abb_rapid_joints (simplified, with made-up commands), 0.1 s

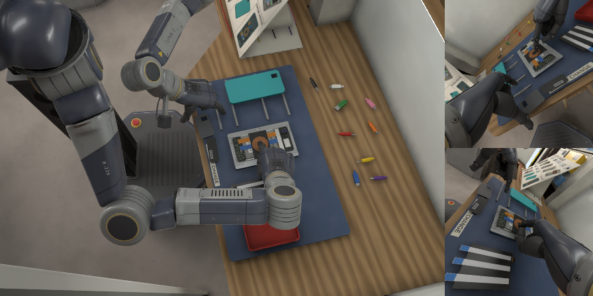R joints 69 48 -74 72 89 -89 -90, 434 -288 29, 0 11 -99, 8 99 11, 0, tips 33 78 95, 29 110 122, 5 40 64, -10 38 58, -22 37 54. L joints -24 47 -82 92 12 -112 109, 281 -134 53, -1 0 -100, -99 -14 1, 64, tips 15 7 124, 15 -100 125, 6 -44 74, -10 -40 66, -21 -39 59. Torso joints 648. Base. Camera 342 -577 920, -2 37 -93, 100 -5 -4
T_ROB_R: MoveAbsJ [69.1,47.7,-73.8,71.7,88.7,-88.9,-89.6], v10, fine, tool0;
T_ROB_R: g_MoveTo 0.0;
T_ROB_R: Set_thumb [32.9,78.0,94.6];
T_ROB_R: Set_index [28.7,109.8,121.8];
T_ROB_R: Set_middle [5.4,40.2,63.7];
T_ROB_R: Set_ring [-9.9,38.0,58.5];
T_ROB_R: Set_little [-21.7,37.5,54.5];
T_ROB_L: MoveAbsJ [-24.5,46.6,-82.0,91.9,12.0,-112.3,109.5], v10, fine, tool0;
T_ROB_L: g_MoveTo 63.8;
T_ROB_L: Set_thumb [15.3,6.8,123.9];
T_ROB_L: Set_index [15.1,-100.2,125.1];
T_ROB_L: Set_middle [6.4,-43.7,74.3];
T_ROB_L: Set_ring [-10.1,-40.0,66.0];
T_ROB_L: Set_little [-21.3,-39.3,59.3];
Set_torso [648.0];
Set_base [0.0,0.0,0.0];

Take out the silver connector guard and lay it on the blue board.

T_ROB_R: MoveAbsJ [69.1,47.6,-75.2,72.5,85.7,-87.5,-88.7], v60, fine, tool0;
T_ROB_R: Set_thumb [32.9,78.0,95.3];
T_ROB_R: Set_index [26.7,90.7,126.9];
T_ROB_R: Set_middle [5.3,40.2,64.2];
T_ROB_R: Set_ring [-10.0,38.0,58.3];
T_ROB_R: Set_little [-21.3,36.8,55.1];
T_ROB_L: MoveAbsJ [-19.5,48.5,-83.7,94.3,13.3,-106.4,102.5], v200, fine, tool0;
T_ROB_L: g_MoveTo 49.0;
T_ROB_L: Set_thumb [15.2,-3.0,124.2];
T_ROB_L: Set_index [15.2,-87.2,125.1];
T_ROB_L: Set_middle [6.4,-43.7,74.5];
T_ROB_L: Set_ring [-10.2,-40.0,66.0];
T_ROB_L: Set_little [-21.7,-39.3,58.8];
Set_torso [646.3];
